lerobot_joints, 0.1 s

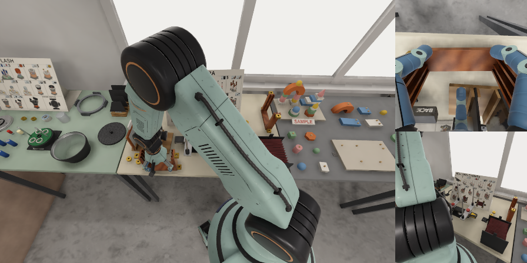R joints -25 42 115 -7 19 -1, 389 192 44, 0 0 -100, 84 54 0, 93, tips 0 -55 147, 47 27 146, -47 27 146. Torso joints 310. Base. Camera 33 177 771, 50 -26 -83, -46 -89 0
{"j1.pos": -25.2, "j2.pos": 41.5, "j3.pos": 115.1, "j4.pos": -6.9, "j5.pos": 18.7, "j6.pos": -1.0, "grip.pos": 65, "thumb_x.pos": 0.0, "thumb_y.pos": -54.5, "thumb_z.pos": 146.7, "index_x.pos": 47.2, "index_y.pos": 27.5, "index_z.pos": 146.4, "middle_x.pos": -46.7, "middle_y.pos": 27.0, "middle_z.pos": 146.4, "t1.pos": 310.2, "forward.pos": 0.0, "left.pos": 0.0, "turn_left.pos": 0.0}

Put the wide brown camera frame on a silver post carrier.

{"j1.pos": -25.2, "j2.pos": 41.7, "j3.pos": 115.1, "j4.pos": -7.0, "j5.pos": 18.2, "j6.pos": -0.9, "grip.pos": 65, "thumb_x.pos": 0.0, "thumb_y.pos": -54.1, "thumb_z.pos": 146.5, "index_x.pos": 47.4, "index_y.pos": 27.4, "index_z.pos": 146.8, "middle_x.pos": -47.0, "middle_y.pos": 27.2, "middle_z.pos": 146.4, "t1.pos": 310.2, "forward.pos": -0.1, "left.pos": 0.2, "turn_left.pos": 0.0}
